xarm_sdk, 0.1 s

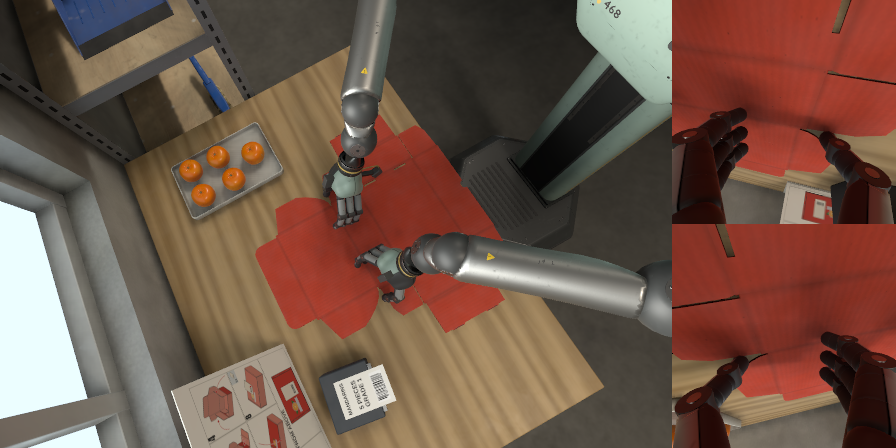R 694 -110 806, 43 14 -89, 0 99 16, 83, tips 0 -51 145, 23 50 146, 0 50 146, -23 50 146. L 695 102 807, 43 -15 -89, 1 99 -16, 83, tips 0 51 146, 23 -50 147, 0 -50 147, -23 -50 147. Base. Camera 755 209 1716, -4 -29 -96, -87 48 -11
right.set_servo_cartesian([693.7, -110.0, 805.9, 169.9, 25.1, 175.4])
right.set_gripper_position(557)
right.move_thumb(0.0, -50.7, 144.8)
right.move_index(23.0, 49.6, 146.5)
right.move_middle(0.0, 49.6, 146.5)
right.move_ring(-23.0, 49.6, 146.5)
left.set_servo_cartesian([694.8, 102.3, 806.8, -169.6, 24.9, -176.0])
left.set_gripper_position(562)
left.move_thumb(0.0, 51.0, 145.5)
left.move_index(23.0, -50.0, 146.9)
left.move_middle(0.0, -50.0, 146.9)
left.move_ring(-23.0, -50.0, 146.9)
base.move(0.0, 0.0, 0.0)

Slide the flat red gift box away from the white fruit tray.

right.set_servo_cartesian([693.0, -109.5, 803.0, 169.5, 24.8, 175.2])
right.set_gripper_position(560)
right.move_thumb(0.0, -50.6, 144.1)
right.move_index(23.0, 50.3, 146.3)
right.move_middle(0.0, 50.3, 146.3)
right.move_ring(-23.0, 50.3, 146.3)
left.set_servo_cartesian([693.7, 101.3, 803.5, -169.0, 24.5, -175.7])
left.set_gripper_position(555)
left.move_thumb(0.0, 50.1, 144.6)
left.move_index(23.0, -50.5, 146.9)
left.move_middle(0.0, -50.5, 146.9)
left.move_ring(-23.0, -50.5, 146.9)
base.move(-24.8, 0.0, 0.0)
